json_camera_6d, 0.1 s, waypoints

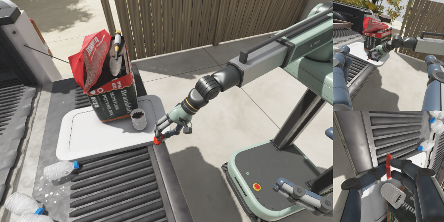R -18 91 672, -60 66 45, -76 -28 -59, 3, tips 0 -10 144, 12 11 146, -12 10 145. L 252 86 316, -58 -53 62, 79 -55 26, 126, tips 0 75 145, 12 -74 147, -12 -74 147. Camera 684, -5 -68 -73
{"right": {"position": [-0.018, 0.091, 0.672], "rotation": [0.265, 0.694, -0.669, -0.756, -0.281, -0.591], "gripper": 0.003, "thumb": [0.000, -0.010, 0.144], "index": [0.012, 0.011, 0.146], "middle": [-0.012, 0.010, 0.145]}, "left": {"position": [0.252, 0.086, 0.316], "rotation": [-0.208, -0.643, -0.737, 0.790, -0.555, 0.261], "gripper": 0.126, "thumb": [0.000, 0.075, 0.145], "index": [0.012, -0.074, 0.147], "middle": [-0.012, -0.074, 0.147]}}

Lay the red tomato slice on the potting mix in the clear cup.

{"right": {"position": [-0.048, 0.054, 0.683], "rotation": [0.253, 0.696, -0.672, -0.793, -0.249, -0.556], "gripper": 0.000, "thumb": [0.000, -0.006, 0.142], "index": [0.012, 0.006, 0.144], "middle": [-0.012, 0.005, 0.143]}, "left": {"position": [0.252, 0.085, 0.316], "rotation": [-0.208, -0.644, -0.736, 0.790, -0.554, 0.261], "gripper": 0.126, "thumb": [0.000, 0.075, 0.145], "index": [0.012, -0.074, 0.147], "middle": [-0.012, -0.074, 0.147]}}
